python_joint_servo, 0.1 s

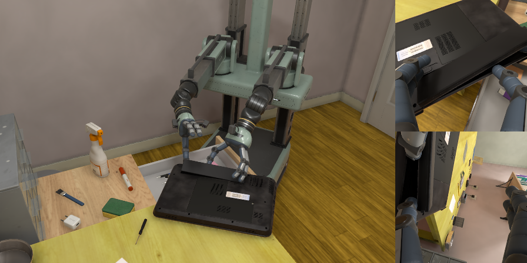R joints -11 91 221 62 -29 -75, 868 102 351, 77 60 -21, 6 26 96, 126, tips 0 -77 145, 12 74 146, -12 74 146. L joints 6 95 188 17 -45 62, 842 206 290, 77 -12 -62, -23 -97 -9, 100, tips 0 57 146, 12 -53 147, -12 -67 147. Torso joints 372. Camera 1652 529 1000, -74 -38 -55, -46 89 1
right.servo_j([-0.199, 1.588, 0.221, 1.088, -0.509, -1.307])
right.gripper.move(0.126)
right.move_thumb(0.000, -0.077, 0.145)
right.move_index(0.012, 0.074, 0.146)
right.move_middle(-0.012, 0.074, 0.146)
left.servo_j([0.109, 1.654, 0.188, 0.293, -0.794, 1.073])
left.gripper.move(0.100)
left.move_thumb(0.000, 0.057, 0.146)
left.move_index(0.012, -0.053, 0.147)
left.move_middle(-0.012, -0.067, 0.147)
torso.move(0.372)

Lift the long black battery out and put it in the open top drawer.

right.servo_j([-0.199, 1.588, 0.221, 1.090, -0.509, -1.308])
right.move_thumb(0.000, -0.075, 0.145)
left.servo_j([0.137, 1.659, 0.192, 0.418, -0.828, 0.853])
left.gripper.move(0.092)
left.move_thumb(0.000, 0.052, 0.146)
left.move_index(0.012, -0.043, 0.147)
left.move_middle(-0.012, -0.068, 0.147)
